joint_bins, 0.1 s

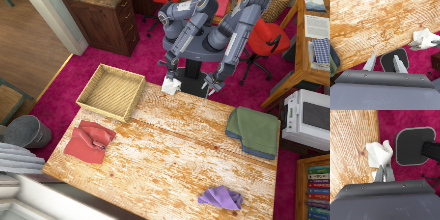R joints -66 76 -62 116 70 46 54, 379 -74 857, -1 0 -100, -100 -2 1, 8. L joints -13 33 -22 112 12 32 -40, 442 184 932, 9 -25 -97, -43 -88 19, 50. Torso joints 565. Base. Camera 1032 140 1837, -38 -17 -91, -33 94 -4

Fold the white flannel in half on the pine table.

129 129 130 128 130 126 127 12 128 128 128 128 128 128 128 117 128 128 128 128
